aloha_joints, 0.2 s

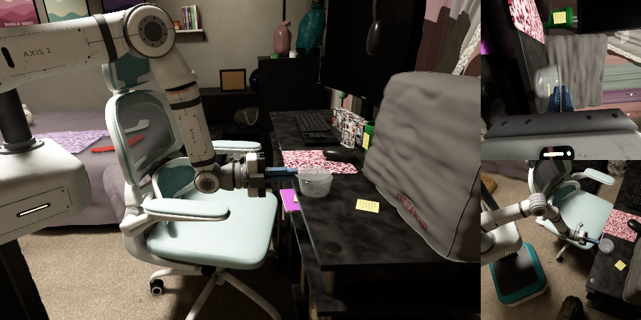R joints -79 75 94 34 -81 84, 316 651 56, 71 70 1, -1 0 100, 3. Torso joints 532. Camera 731 73 390, -67 63 -38, 70 71 -4
[-1.375, 1.306, 1.643, 0.601, -1.420, 1.458, 0.03, 0.532]

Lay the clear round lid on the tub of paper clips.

[-1.375, 1.321, 1.631, 0.601, -1.422, 1.460, 0.00, 0.532]
